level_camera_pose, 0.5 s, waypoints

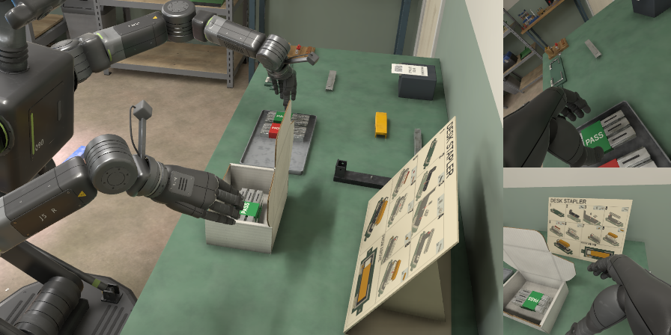R -75 615 829, 14 77 62, 98 0 -22, 96, tips 15 -12 123, 21 106 124, 4 106 125, -13 107 122, -28 104 102. L 118 771 1504, 10 99 -2, -21 0 -98, 58, tips 15 -10 125, 21 -83 125, 4 -83 126, -13 -84 122, -28 -86 109. Base. Camera 845, 1 56 83, 100 -1 0
R481654457514577562598500478096t500500500i500500500m500500500r500500500l500500500 L530693626510599498479500402058t500500500i500500500m500500500r500500500l500500500 B500500500

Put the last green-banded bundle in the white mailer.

L530705626510599498479500402058
